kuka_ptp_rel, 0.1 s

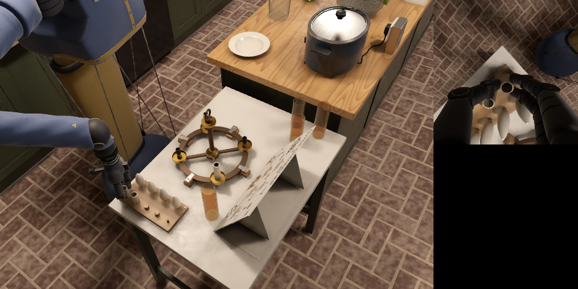R joints 88 81 -123 127 -61 -21 6, 431 -493 66, 0 0 -100, -58 81 0, 14, tips 0 -20 176, 15 17 178, -15 17 177. Torso joints 844. Base. Camera 1180 -1000 1255, -34 54 -77, 88 46 -7

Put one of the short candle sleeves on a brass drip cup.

PTP_REL {A1 0.69, A2 0.53, A3 0.74, A4 0.78, A5 -1.45, A6 0.51, A7 0.61}
GRIP(0.0)
